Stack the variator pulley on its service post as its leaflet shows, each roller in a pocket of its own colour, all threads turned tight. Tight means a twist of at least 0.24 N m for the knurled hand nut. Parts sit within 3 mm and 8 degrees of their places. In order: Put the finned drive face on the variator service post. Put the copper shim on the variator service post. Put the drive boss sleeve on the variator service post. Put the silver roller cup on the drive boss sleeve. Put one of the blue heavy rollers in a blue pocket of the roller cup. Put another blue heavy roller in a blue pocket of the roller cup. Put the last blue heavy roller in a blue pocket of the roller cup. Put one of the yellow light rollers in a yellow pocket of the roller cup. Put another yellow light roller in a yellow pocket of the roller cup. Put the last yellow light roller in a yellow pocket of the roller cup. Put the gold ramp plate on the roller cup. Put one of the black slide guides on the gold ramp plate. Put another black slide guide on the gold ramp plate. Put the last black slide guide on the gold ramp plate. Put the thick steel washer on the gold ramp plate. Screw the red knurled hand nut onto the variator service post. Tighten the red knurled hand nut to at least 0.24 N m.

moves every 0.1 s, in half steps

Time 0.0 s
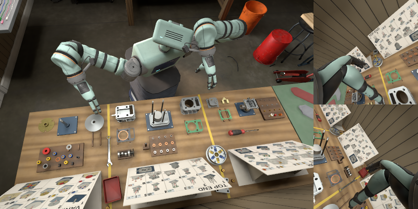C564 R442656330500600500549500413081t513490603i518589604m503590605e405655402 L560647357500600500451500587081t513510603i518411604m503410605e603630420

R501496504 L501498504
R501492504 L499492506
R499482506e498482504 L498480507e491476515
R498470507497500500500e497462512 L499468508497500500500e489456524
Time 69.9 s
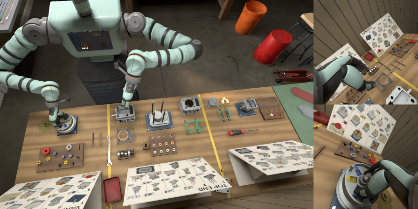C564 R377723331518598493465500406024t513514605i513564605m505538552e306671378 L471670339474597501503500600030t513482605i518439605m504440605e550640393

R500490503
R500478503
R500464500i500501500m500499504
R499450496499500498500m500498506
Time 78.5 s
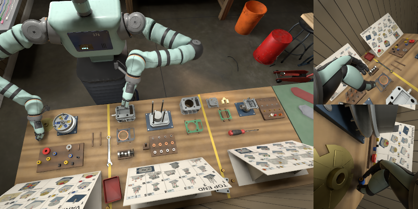C564 R341735312449577461561500421012t513522604i513557605m506537555e302649374 L471669339474597501503500600030t513482605i518439605m504440605e550640393

R499470498505526491500m500500505
R499470498510542484500t500498500i500501500m500500505
R499476498511556479500m500500504
R498482497509564473500
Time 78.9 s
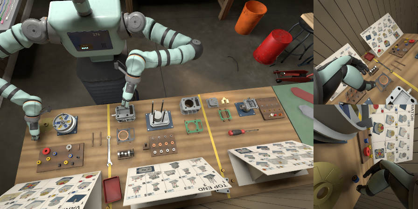C564 R341730312450585481535500406014t513520604i513558606m506536561e303647372 L471670339474597501503500600030t513482605i518439605m504440605e550639393

R496488498505566471500
R494492499502566470500e510502484
R493494501499566470500
R491494502496566472500
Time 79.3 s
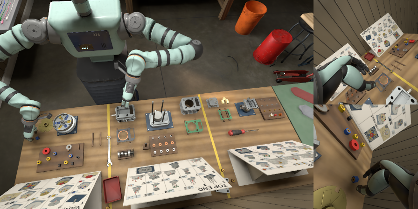C564 R340729312471596506478500402015t513520604i513558606m506536562e305648369 L471670339474597501503500600030t513482605i518439605m504440605e550640393

R492496503492566473500m500500501
R494498505487566474500
R492498506483566475500
R494498505484558480500
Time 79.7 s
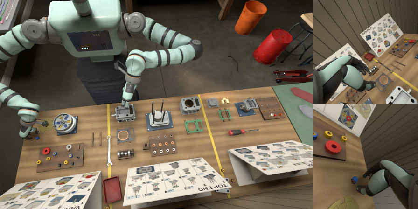C564 R339730313494600505433500425015t513520604i513558606m506536562e305650369 L471669339474597501503500600030t513482605i518439605m504440605e550639393

R497500505486544486500
R498498504491528492500
hold
hold
